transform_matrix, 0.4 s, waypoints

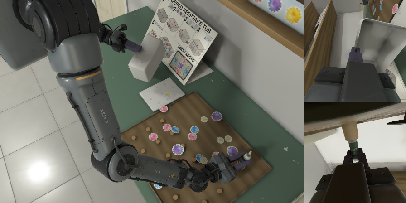R 389 -612 87, 95 -32 -5, 32 95 -1, 21. L 385 -2 221, 35 -94 -5, 25 14 -96, 2. Base. Camera -89 -654 923, 38 45 -81, 76 -66 -1
right matrix: -0.047 0.320 0.946 0.389 0.011 0.947 -0.320 -0.612 -0.999 -0.005 -0.048 0.087; gripper: 0.021
left matrix: -0.904 0.247 0.350 0.385 -0.324 0.139 -0.936 -0.002 -0.280 -0.959 -0.046 0.221; gripper: 0.002
base: 0.000 0.000 0.000

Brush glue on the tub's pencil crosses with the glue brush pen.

right matrix: -0.052 0.321 0.946 0.389 0.008 0.947 -0.321 -0.612 -0.999 -0.009 -0.052 0.086; gripper: 0.058
left matrix: -0.904 0.248 0.350 0.385 -0.324 0.139 -0.936 -0.002 -0.280 -0.959 -0.045 0.220; gripper: 0.000
